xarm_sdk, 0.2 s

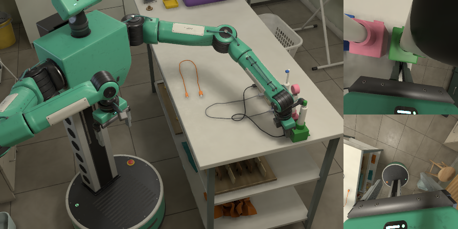R 462 -196 363, 0 0 -100, 0 -100 0, 110. L 768 472 36, 13 20 -97, 85 -53 1, 9. Base. Camera 1313 -727 1345, -53 50 -68, 72 69 -6
right.set_servo_cartesian([461.8, -196.5, 363.2, 180.0, 0.1, 0.0])
right.set_gripper_position(850)
left.set_servo_cartesian([767.6, 472.1, 36.2, 179.6, -13.6, 58.1])
left.set_gripper_position(72)
base.move(0.0, 0.0, 0.0)

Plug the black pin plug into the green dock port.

right.set_servo_cartesian([461.6, -196.7, 363.4, 180.0, 0.0, 0.0])
left.set_servo_cartesian([765.9, 471.1, 36.0, 179.8, -13.4, 58.2])
left.set_gripper_position(3)
